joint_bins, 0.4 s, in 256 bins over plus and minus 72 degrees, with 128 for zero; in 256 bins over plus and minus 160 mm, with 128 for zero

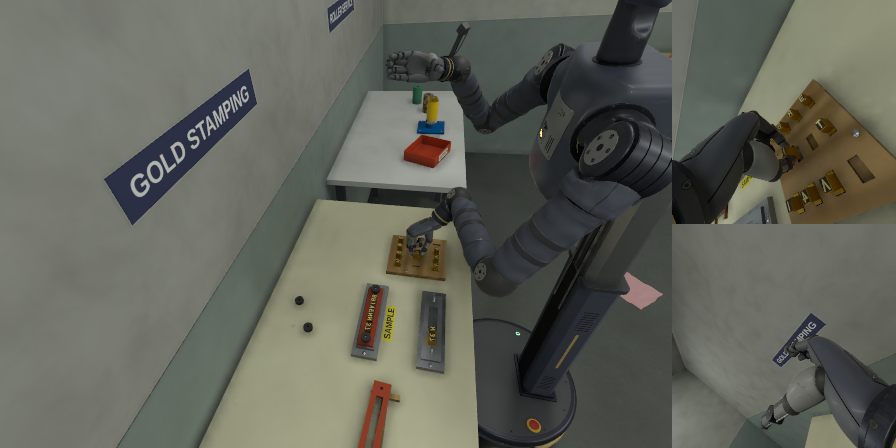R joints 24 39 -9 140 58 -33 95, 433 -83 1457, 5 98 17, 98 -9 20, 96, tips 15 -12 123, 21 106 124, 4 106 125, -13 107 122, -28 104 102. L joints 25 6 -79 92 -15 -98 67, 390 -13 894, 1 34 -94, -100 2 0, 2, tips 15 -36 124, 16 -61 125, 7 -44 70, -10 -40 62, -21 -39 56. Torso joints 892. Base. Camera 396 820 1726, 23 -73 -65, -97 -23 -9

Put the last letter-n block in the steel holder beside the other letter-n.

128 128 128 128 128 128 128 255 128 128 128 128 128 128 128 128 128 128 128 128 128 128 128 127 148 130 157 131 120 124 0 128 128 128 128 129 127 128 128 125 128 128 127 128 128 126 128 128 128 128
